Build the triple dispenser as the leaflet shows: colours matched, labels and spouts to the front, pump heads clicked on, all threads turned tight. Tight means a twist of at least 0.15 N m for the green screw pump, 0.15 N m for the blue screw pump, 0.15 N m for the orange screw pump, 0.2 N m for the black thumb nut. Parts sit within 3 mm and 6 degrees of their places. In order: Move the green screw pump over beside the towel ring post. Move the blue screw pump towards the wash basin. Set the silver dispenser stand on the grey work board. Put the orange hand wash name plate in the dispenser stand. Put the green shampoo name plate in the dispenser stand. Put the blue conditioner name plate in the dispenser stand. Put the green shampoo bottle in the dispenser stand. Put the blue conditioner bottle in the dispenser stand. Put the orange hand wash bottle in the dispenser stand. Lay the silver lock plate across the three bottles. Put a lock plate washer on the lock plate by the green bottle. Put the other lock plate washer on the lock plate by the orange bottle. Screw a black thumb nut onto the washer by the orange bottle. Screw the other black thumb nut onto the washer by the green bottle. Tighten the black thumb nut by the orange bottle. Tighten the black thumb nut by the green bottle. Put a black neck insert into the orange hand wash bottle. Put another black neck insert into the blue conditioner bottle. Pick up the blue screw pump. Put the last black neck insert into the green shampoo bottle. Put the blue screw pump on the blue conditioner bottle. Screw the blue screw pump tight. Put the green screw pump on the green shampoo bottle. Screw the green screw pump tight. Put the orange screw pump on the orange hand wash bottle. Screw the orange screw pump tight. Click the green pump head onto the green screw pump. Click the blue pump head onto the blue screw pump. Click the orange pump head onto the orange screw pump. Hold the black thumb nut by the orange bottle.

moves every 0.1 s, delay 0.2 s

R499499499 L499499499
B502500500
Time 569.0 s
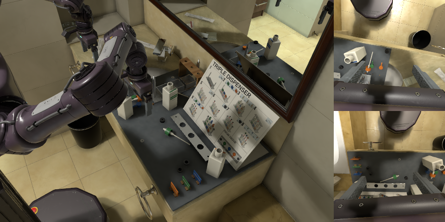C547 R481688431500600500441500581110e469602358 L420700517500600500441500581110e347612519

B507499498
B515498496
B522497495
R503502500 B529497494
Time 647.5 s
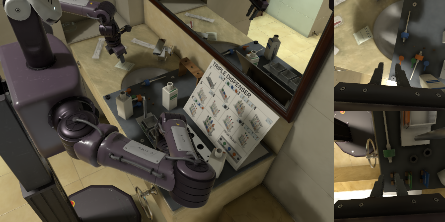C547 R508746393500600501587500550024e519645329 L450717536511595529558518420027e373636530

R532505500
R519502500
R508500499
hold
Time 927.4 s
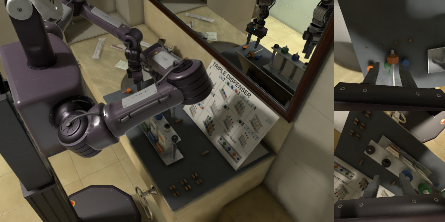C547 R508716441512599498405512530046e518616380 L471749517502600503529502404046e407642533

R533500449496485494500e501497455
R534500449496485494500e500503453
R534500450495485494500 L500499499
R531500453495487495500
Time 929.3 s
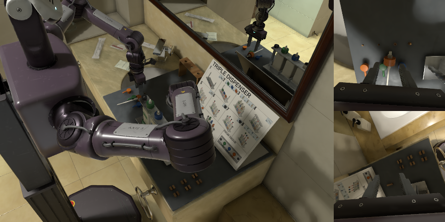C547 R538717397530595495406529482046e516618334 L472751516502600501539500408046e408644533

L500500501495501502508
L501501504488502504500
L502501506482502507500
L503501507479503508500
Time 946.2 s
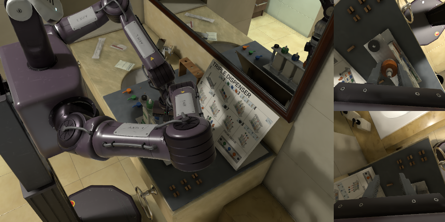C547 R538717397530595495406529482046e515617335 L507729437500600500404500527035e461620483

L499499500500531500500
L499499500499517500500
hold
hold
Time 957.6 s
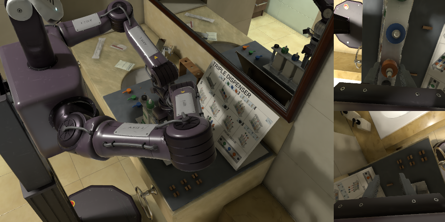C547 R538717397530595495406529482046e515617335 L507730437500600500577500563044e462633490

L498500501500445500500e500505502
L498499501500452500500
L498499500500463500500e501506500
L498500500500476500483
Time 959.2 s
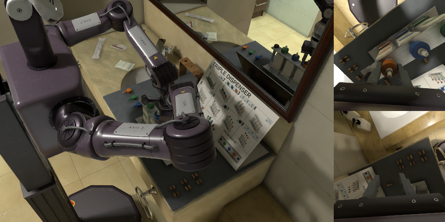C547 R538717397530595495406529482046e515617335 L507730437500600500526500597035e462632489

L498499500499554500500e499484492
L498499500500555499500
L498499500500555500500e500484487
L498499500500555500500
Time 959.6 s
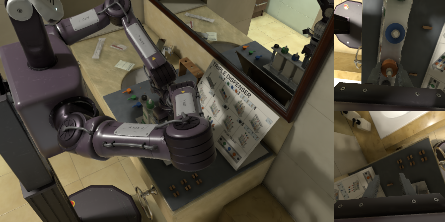C547 R538717397530595495406529482046e515617335 L507730437500600500589500546035e462625486

L498499500500555500500e499484486
L499499500500554500500e500492490
L499499500500554500500e500498496
L499499500500555500500e500498497
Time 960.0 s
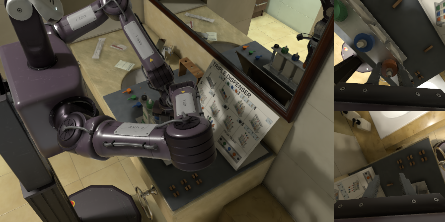C547 R538717397530595495406529482046e515617335 L507730437500600500593500463035e461617480

L499499500500555500500e500499499
L499499501500554499500e501503502
L499499500499554499500e500501501
L499499500499555500500e500499498
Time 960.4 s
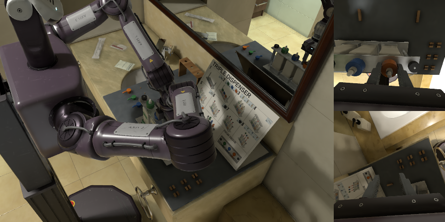C547 R538717397530595495406529482046e515617335 L507730437499600500535501406035e461616479

L499499500500555499500e501501499
L499499500500555499500e501503502
L499499500500555500500e500501501
L499499500499555500500e500501500
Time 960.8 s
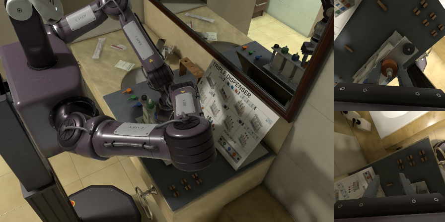C547 R538717397530595495406529482046e515617335 L507730437500600500454500411035e461616479

L499499500499555500500e500501501
L498499500500555499500e501502501
L498499500500555499500e500500500
L499499500500556500500e501501498
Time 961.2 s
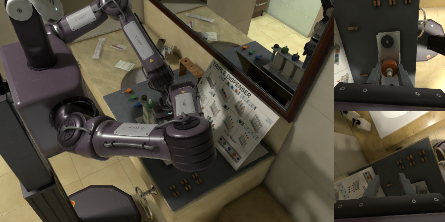C547 R538717397530595495406529482046e515617335 L507730437500600500403500475035e461616479

L499499500500557500500e501501498
L499500501500550500500
L499500501500538499490
L499500500500525499490
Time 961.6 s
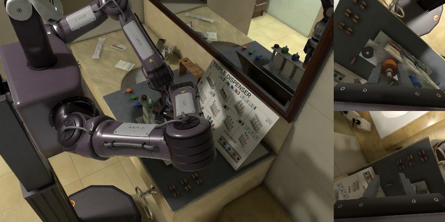C547 R538717397530595495406529482046e515617335 L507730437500600500416500554035e461616479

L499500500500512500490
hold
hold
hold
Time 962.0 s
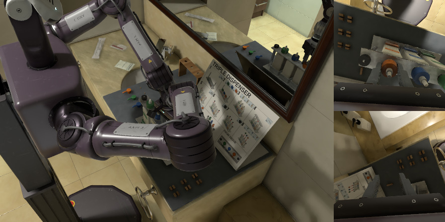C547 R538717397530595495406529482046e515617335 L507730437500600500435500576035e461613477

hold
L499499500500501499511
hold
hold
hold
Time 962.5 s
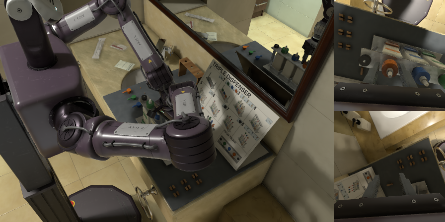C547 R538717397530595495406529482046e515617335 L507730437500600500436500577046e461613477

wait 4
L498500501
hold
hold
hold
L498488501
L498477501
L499469500
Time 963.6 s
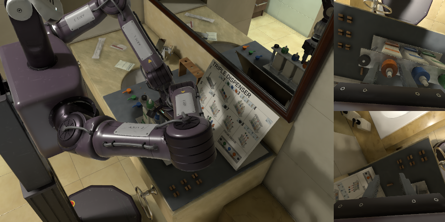C547 R538717397530595495406529482046e515617335 L507730437500600500436500577046e461613477

L498467502500499501496
L497476511500491501500
L496489522500481500500
L493497538500469500500
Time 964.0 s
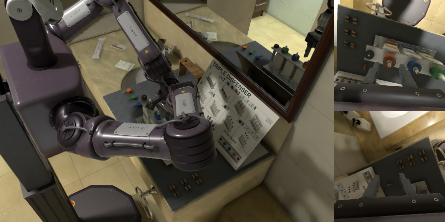C547 R538717397530595495406529482046e515617335 L507718438500600500435500576046e456606478

L491499550499459500500
L491499556500454500500
L490500557500452500500
L490500556500452500500
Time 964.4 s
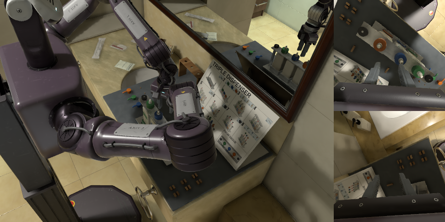C547 R538717397530595495406529482046e516617335 L505715453500600500408500540042e450606491

L490499556500452500500
L490499555500453500500
L490500556500452500500
L489502556501452500500e479521526
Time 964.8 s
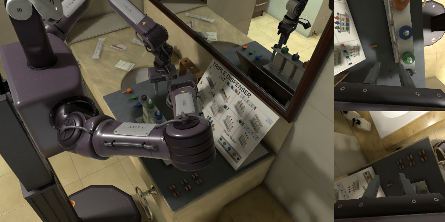C547 R538717397530595495406529482046e515617335 L501715478500600499405500468042e440610508

L487505555501454501500
L480514550500460500500
L472524541500467500500
L466535526500479500500e476527519
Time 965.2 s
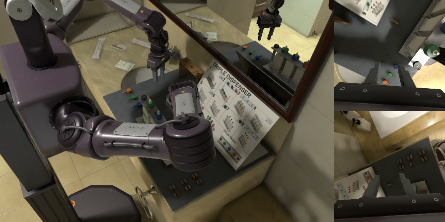C547 R538717397530595495406529482046e515617335 L497717503500600500451500413042e429618520

L464541513501491500500e477530517
L462544506501497500500e477532514
L463544503e477530511
L465542502e479528508
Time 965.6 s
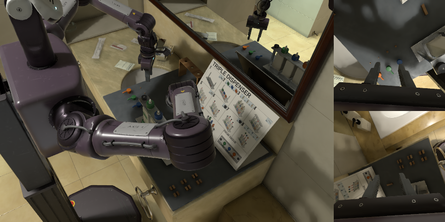C547 R537716397530595495406529482046e515617335 L483731516500600500484500401042e417629529

L468537502e480525506
L477526501e487518503
L486516501e492513502
L493507500
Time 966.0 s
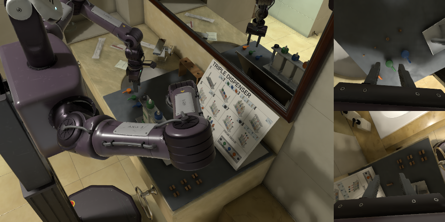C547 R538716397530595495406529482046e515617335 L468750517500600500484500401042e406641533

hold
hold
hold
hold
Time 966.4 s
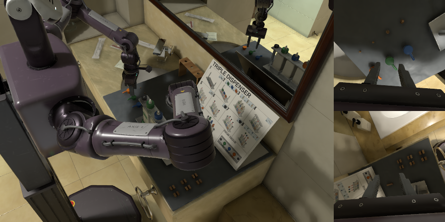C547 R538717397530595495406529482046e515617335 L464755518500600500484500401042e403645533

hold
L500499499
L500499498
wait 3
L498507500
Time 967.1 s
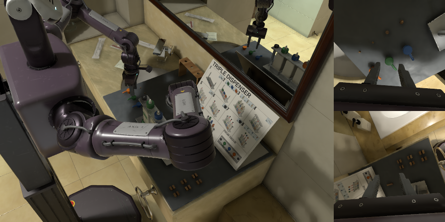C547 R538717397530595495406529482046e515617335 L464754517500600500484500401042e404645533

L498515500500501500500
L498521500
L498522500
L499518500
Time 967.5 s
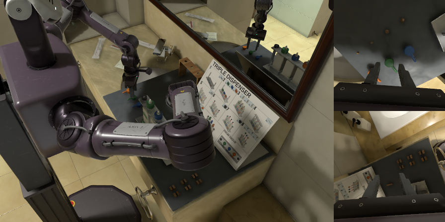C547 R537717397530595495406529482046e515617335 L464759518500600500483500401042e404646533

L499513499
L499507499
hold
hold
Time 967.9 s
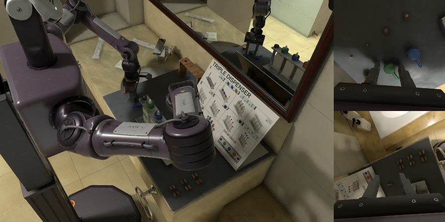C547 R538717397530595495406529482046e515617335 L464767518500600500483500401042e407650533

hold
L499499499500500500460
L499499499500500500460
L499499499500500500460
L499499500500500500465
hold
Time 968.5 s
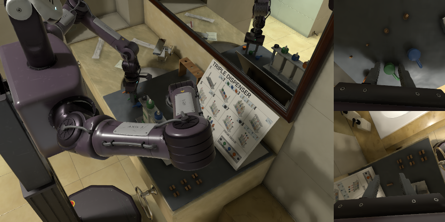C547 R538717397530595495406529482046e515617335 L464767518500600500483500401035e407650533

hold
L500493499
L500483498
L502470494
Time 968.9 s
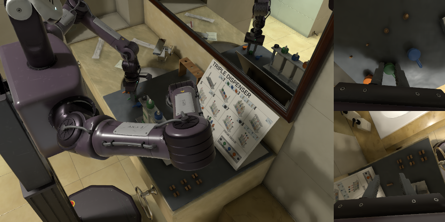C547 R538717397530595495406529482046e515617335 L464767518500600500483500401024e407650533

L506457486
L510450480500500500500
L511447476
L512447475
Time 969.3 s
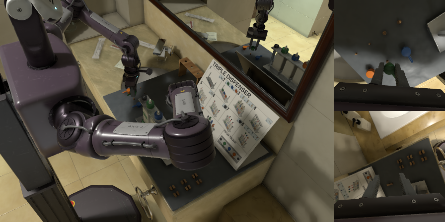C547 R537717397530595495406529482046e515617335 L465754515500600500483500401024e404645533

L512447475e514477496
L513447474e519463492
L513448472e521455487
L515454467e524460484
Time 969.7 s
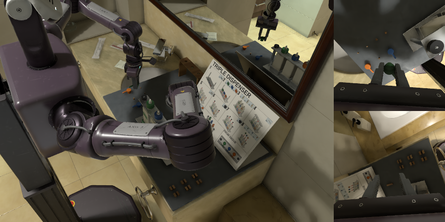C547 R538717397530595495406529482046e515617335 L470731504501600500483500401024e407637533

L519463460e531466480
L523476454e539472476
L525489451500501500500e544483474
L522500456e540496477
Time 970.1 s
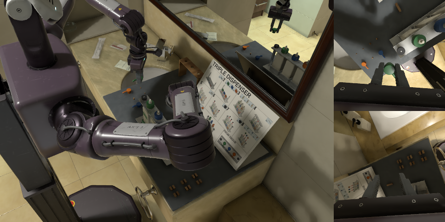C547 R537717397530595495406529482046e515617335 L478711490500600500484500401024e417619526

L515510468e531504483
L508515482
L502516493
L498513500
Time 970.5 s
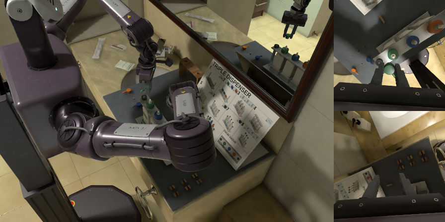C547 R538717396530595495406529482046e515617335 L487710471499600501483501402024e434615516

hold
hold
hold
L499502499500499500500
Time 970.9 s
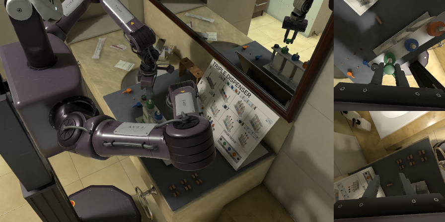C547 R538717397530595495406529482046e515617335 L488716470500600500483500402024e436618515

L499505499500498500500
L498507500
L498508501
L499508501
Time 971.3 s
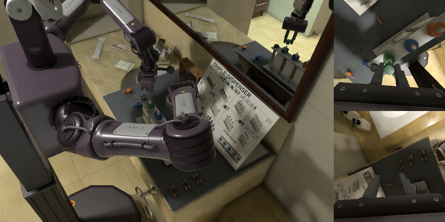C547 R538717397530595495406529482046e515617335 L488717469500600500484500401024e437618515

L499506500
L498503500
hold
L499501500
